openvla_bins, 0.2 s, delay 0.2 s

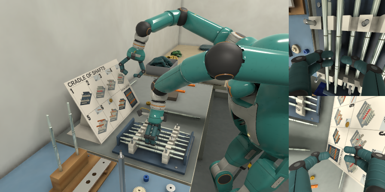R -73 -104 971, -29 88 38, -95 -32 -1, 31, tips 0 -24 129, 12 23 131, -12 24 130. L 35 194 776, -12 98 15, 36 -10 93, 16, tips 0 18 129, 12 -16 130, -12 -15 130. Base. Camera 554, 1 -90 -43

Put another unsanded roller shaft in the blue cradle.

128 128 128 128 128 128 63 128 128 128 128 128 128 128 128 128 128 124 128 128 128 128 38 128 128 128 128 127 128 128 127 129 128 128 128
